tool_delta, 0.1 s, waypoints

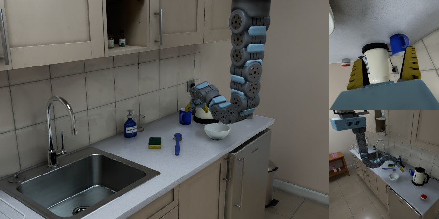R 194 598 1994, 4 71 71, -100 0 5, 92. Base. Camera 1636, 0 28 96, 100 0 0

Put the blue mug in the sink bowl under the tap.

R493506507500501500500
